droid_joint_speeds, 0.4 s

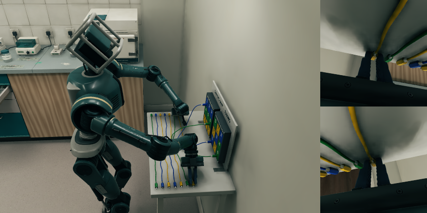R joints 75 26 -108 74 -124 100 -33, 504 -294 16, 0 -70 -71, 100 0 1, 12. L joints 75 23 -108 73 -122 101 -32, 503 276 16, 0 70 -71, -100 0 -1, 12. Torso joints 449. Base. Camera 272 -1084 1016, 6 82 -56, 100 -7 1

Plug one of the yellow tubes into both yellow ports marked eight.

[0.21, 0.16, 0.02, 0.38, 0.02, 0.13, -0.07, 1.00, 0.20, 0.14, 0.01, 0.37, 0.01, 0.13, -0.05, 1.00, 0.001, 0.000, 0.000, 0.000]
